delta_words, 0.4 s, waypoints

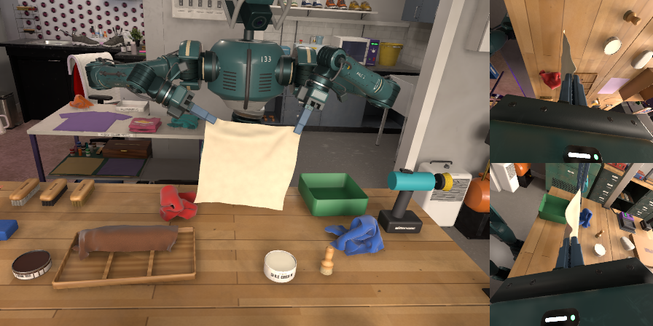R -76 290 887, 87 49 3, 28 -45 -85, 2. L 167 308 896, -35 92 -17, 4 -17 -98, 2. Base. Camera 604, 2 43 90, 100 -6 0

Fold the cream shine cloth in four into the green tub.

R left 2 down 2 near 1 tipaway 1 tipright 1 close 2 L up 3 near 1 tipnear 1 ccw 1 tipright 10 close 2 B500500500
